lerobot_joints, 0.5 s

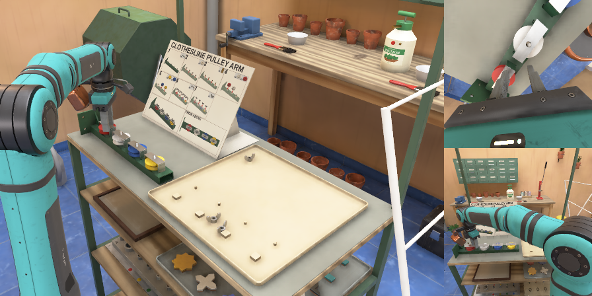R joints -53 0 100 0 79 -88, 417 479 73, 0 0 -100, -62 -78 0, 39. Camera -21 -685 667, 53 69 -49, 80 -61 2
{"j1.pos": -53.4, "j2.pos": 0.1, "j3.pos": 100.4, "j4.pos": 0.0, "j5.pos": 79.2, "j6.pos": -88.3, "grip.pos": 35}

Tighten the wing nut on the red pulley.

{"j1.pos": -56.8, "j2.pos": 1.9, "j3.pos": 98.5, "j4.pos": -0.2, "j5.pos": 79.4, "j6.pos": -90.0, "grip.pos": 35}
